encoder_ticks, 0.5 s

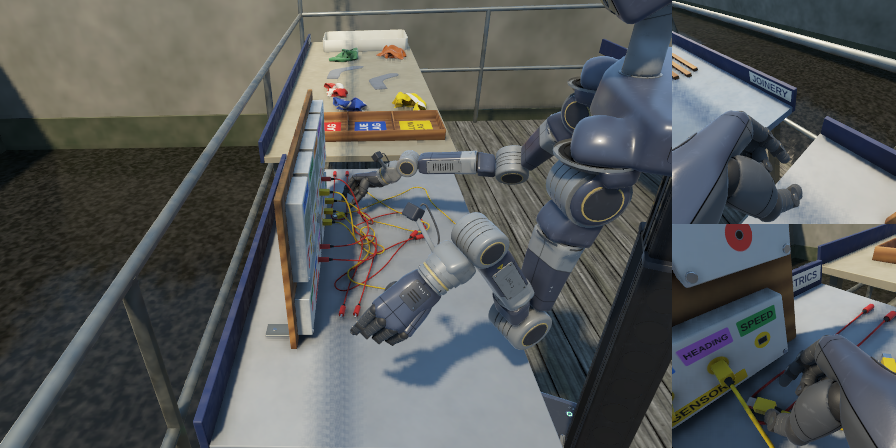R joints 34 45 -56 52 36 -28 55, 720 -227 53, 39 55 -74, 83 -55 3, 16, tips 15 25 125, 15 69 125, 7 44 74, -10 40 66, -21 39 60. L joints 26 15 24 131 3 -92 41, 378 460 243, 61 -8 -79, -17 -98 -3, 15, tips 15 -26 124, 15 -68 126, 6 -44 74, -10 -40 66, -21 -39 59. Torso joints 614. Base. Camera 147 1010 809, 38 -76 -53, -90 -43 -3
2431,2561,1410,2638,2457,1735,2678,16,15,25,125,15,69,125,7,44,74,-10,40,66,-21,39,60,2345,2217,2325,3535,2078,996,2517,15,15,-26,124,15,-68,126,6,-44,74,-10,-40,66,-21,-39,59,614,0,0,2048

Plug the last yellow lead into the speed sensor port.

2360,2578,1412,2516,2503,1819,2648,16,15,25,125,15,68,125,6,44,74,-10,41,66,-21,39,60,2346,2217,2326,3535,2078,997,2517,14,15,-26,124,15,-68,126,6,-43,74,-10,-40,65,-21,-39,59,614,0,0,2048
